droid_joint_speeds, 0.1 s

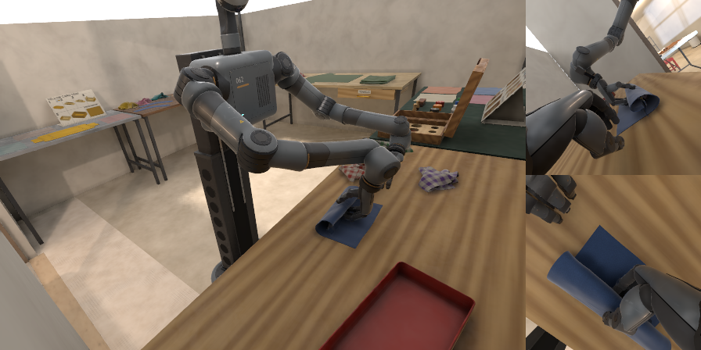R joints 58 22 -70 72 82 -91 56, 469 -6 838, -86 -2 -51, 51 2 -86, 15, tips 17 27 123, 24 58 125, 6 59 125, -13 57 121. L joints 21 39 -19 76 113 -76 -87, 533 173 848, 2 -53 -85, -4 85 -53, 22, tips 17 -28 124, 25 -66 124, 6 -66 125, -14 -67 121. Torso joints 707. Base. Camera 749 -716 1379, -58 66 -47, 78 61 -11

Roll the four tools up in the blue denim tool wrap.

[0.08, -0.33, 0.05, -0.68, 0.29, -0.31, -0.35, 1.00, 0.000, 0.000, 0.000, 0.000, 0.000, 0.000, 0.000, 0.000, 0.000, 0.000, 0.000, 0.000, 0.00, 0.00, 0.00, 0.00, 0.00, 0.00, 0.00, 0.77, 0.000, 0.000, 0.000, 0.000, 0.000, 0.000, 0.000, 0.000, 0.000, 0.000, 0.000, 0.000, 0.000, 0.000, 0.000, 0.00]
